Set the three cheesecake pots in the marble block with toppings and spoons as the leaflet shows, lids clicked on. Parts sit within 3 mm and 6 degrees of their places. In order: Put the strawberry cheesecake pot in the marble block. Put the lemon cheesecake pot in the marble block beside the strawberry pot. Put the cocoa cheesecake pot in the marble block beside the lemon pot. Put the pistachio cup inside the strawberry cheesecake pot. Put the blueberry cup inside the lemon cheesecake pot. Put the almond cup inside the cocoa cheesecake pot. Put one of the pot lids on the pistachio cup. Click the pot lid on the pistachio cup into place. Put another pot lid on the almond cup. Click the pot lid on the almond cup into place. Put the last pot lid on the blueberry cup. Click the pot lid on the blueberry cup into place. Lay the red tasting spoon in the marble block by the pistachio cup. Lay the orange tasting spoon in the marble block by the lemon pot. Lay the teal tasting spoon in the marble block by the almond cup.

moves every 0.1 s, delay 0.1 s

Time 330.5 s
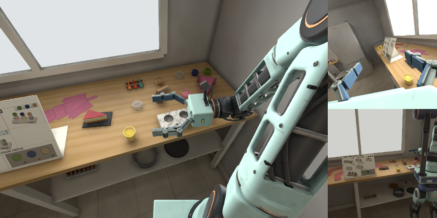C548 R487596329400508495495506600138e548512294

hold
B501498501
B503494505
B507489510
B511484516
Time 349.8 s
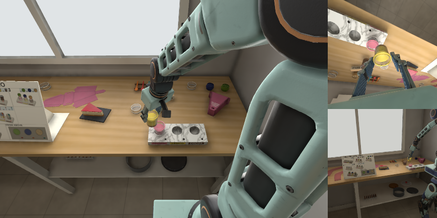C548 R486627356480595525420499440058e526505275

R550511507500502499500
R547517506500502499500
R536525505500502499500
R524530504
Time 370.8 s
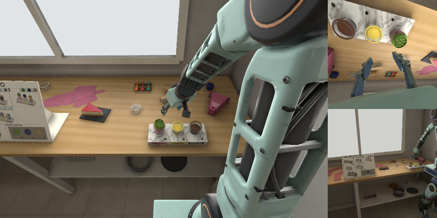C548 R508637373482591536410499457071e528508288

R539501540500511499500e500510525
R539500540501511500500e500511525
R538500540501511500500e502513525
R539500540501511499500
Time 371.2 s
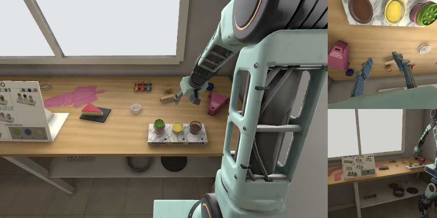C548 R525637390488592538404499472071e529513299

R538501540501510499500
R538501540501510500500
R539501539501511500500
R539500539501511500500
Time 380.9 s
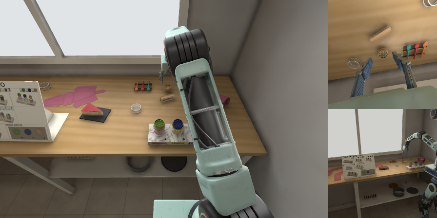C548 R504642435497595530400500491072e509546332

R499512507502500500500
R500506503
R500503501
hold
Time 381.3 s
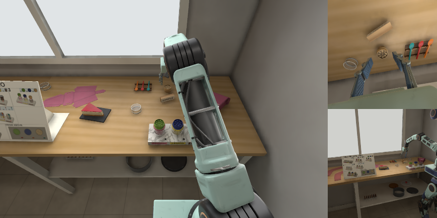C548 R504648440498595531400500492072e509553335

hold
hold
R499507502500500500491
R499515505
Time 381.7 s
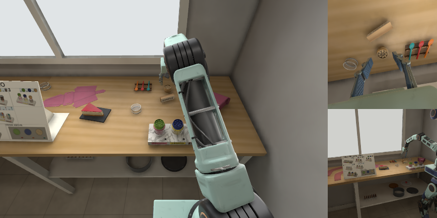C548 R504649440498595531400500492072e509553336

R499522508
R499523509500500500491
R500519506
R500513504
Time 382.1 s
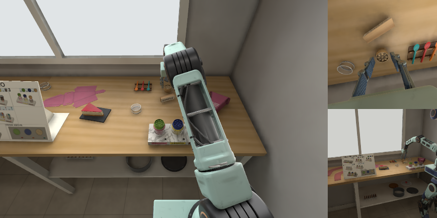C548 R503658443498595530400500492056e509560339

R500506502
hold
hold
R500500500500500500487
hold
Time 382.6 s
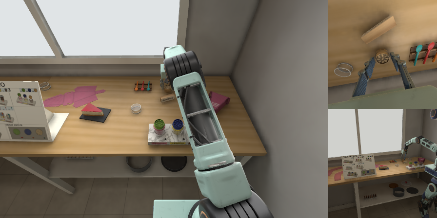C548 R503660444498595530400500492056e509563340

hold
hold
hold
hold
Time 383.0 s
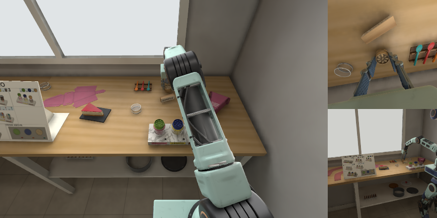C548 R503660444498595530400500492045e509563340

R500486500
R500471500
R500457499e498481492
R501453496e498477489
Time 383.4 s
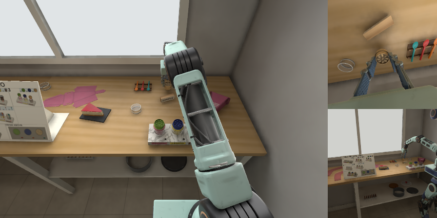C548 R504652444498595530400500492045e509560339

R506455484
R512463470
R516474458
R518485452
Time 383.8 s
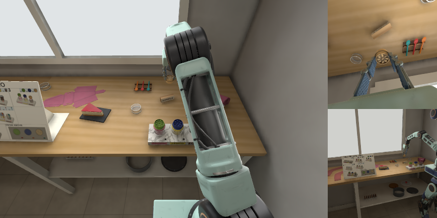C548 R507635435498595531400500492045e509545331

R519493450
R519497450
R520500449
R520500448
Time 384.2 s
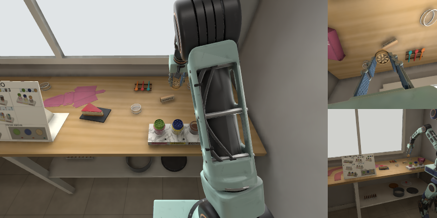C548 R514632416498595531400500492045e512526315

R520500448
R520501449
R520501449
R520501449
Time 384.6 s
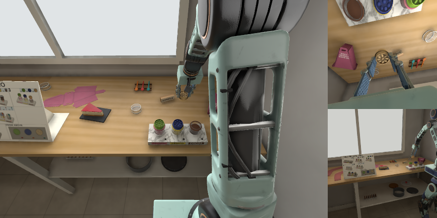C548 R524632391498595531400500492045e518514300

R520501449
R520502450
R519504453
R516506460
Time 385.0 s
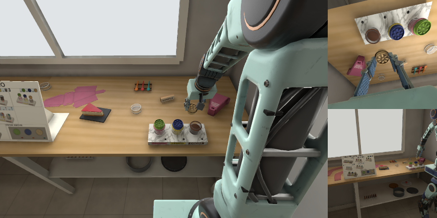C548 R532632369498595531400500492045e525507285

R512509471
R507511483
R503510493
R501507498
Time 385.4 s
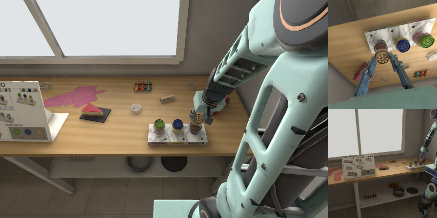C548 R536636358498595531400500492045e528505277

hold
hold
hold
hold
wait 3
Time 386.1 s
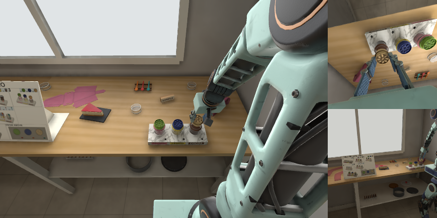C548 R536637358498595530400500492045e528505279

R499506501
R499511501
R500512501
R500510500
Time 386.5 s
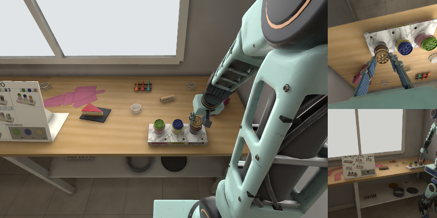C548 R536640358498595530400500492045e528506281

R500510499
R500510500
R500508500
R500505500500500500515
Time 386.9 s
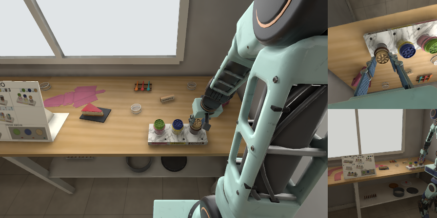C548 R536645358498595530400500492045e528507285

hold
R500500500
hold
hold
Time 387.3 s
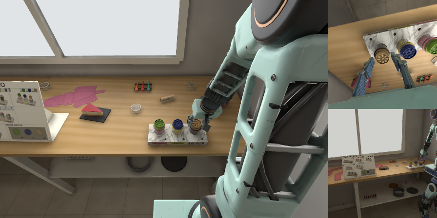C548 R536645358498595530400500492060e528507286

hold
R500488498500499500500
R496477498500498500500
R481478505500496500500
R465488516500495500522
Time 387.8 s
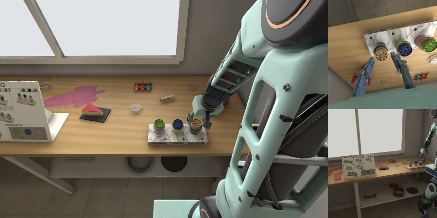C548 R535639358497595530400500490060e528506282

R455496522500494500500
R452499522500493500500e480506514
R453499521500493500500
R452500522500493501500
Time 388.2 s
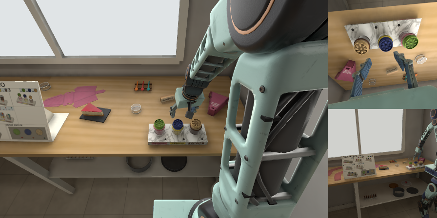C548 R516637367495595530402501481082e522507284

R453501523501493501500
R453501522501494501500
R453500521500494500500
R452500522500493500500
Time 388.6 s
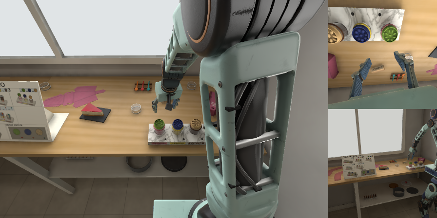C548 R495637377492595529404500472082e513511291

R453502522501493501500
R454503522501493501500
R454506522501493501500
R456510523501494501500
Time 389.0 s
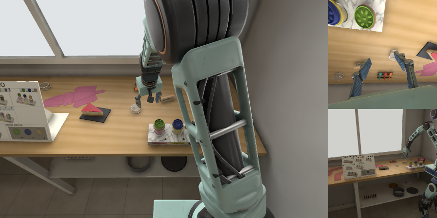C548 R475638386489595528408500462082e504517299

R462516521500494501500
R470520518500495500500
R483521514
R492519508
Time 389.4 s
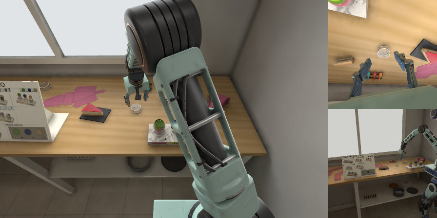C548 R460646395487596527411500455082e496527308

R498512504501500501500
R499506502
hold
hold
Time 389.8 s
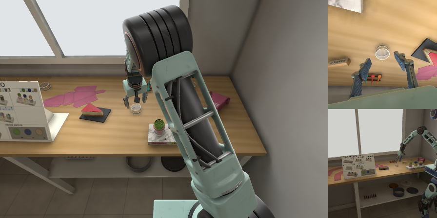C548 R458650397486595527411500455082e493531312

R501500500
hold
hold
hold
R499508502500500500493
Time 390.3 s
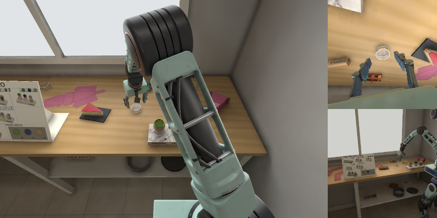C548 R458650397486595527411500455082e494531312

R497518505
R496525507
R495527508500500500493
R496523506
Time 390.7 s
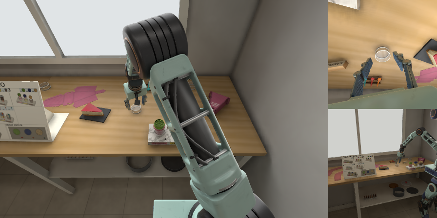C548 R458657398486595527411500455075e492535315

R497516505
R499507502
hold
R500500500
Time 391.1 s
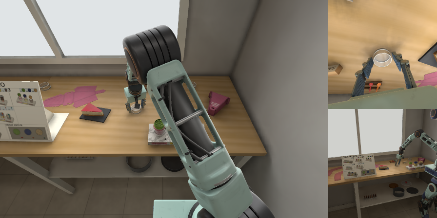C548 R456664400486595527411500455068e490540319

R500500500500500500489
hold
hold
hold
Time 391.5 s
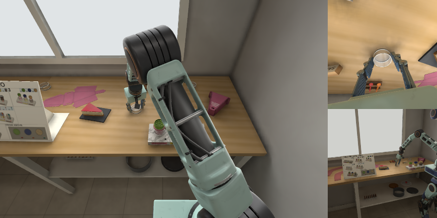C548 R456664400486595527411500455059e490540319

hold
hold
R500486500e499493493
R500471500e501485487
R500457500501501500500
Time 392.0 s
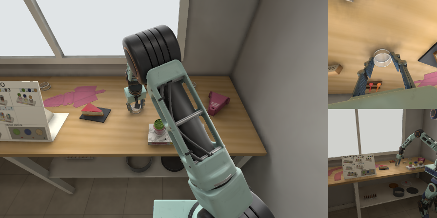C548 R456662400486595527411500455058e490539318

R502452498500502500500
R508452490499503500500
R517458481500503500500
R526469471500503500500
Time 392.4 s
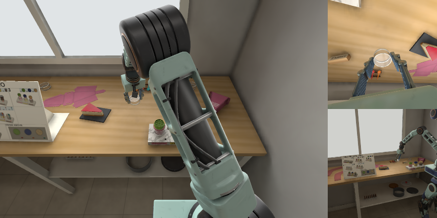C548 R458643399487595528410500457058e493529309

R531480463499503500500
R535491460499503499500
R536497459499503499500
R535500458499504499500
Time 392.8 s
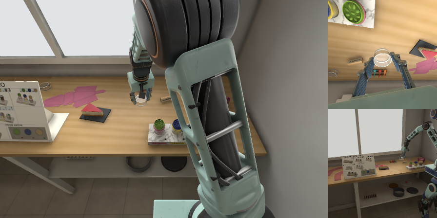C548 R468633386487595528408500461058e502516296

R535501459
R533504461499502500500
R530506467499503500500
R521509476
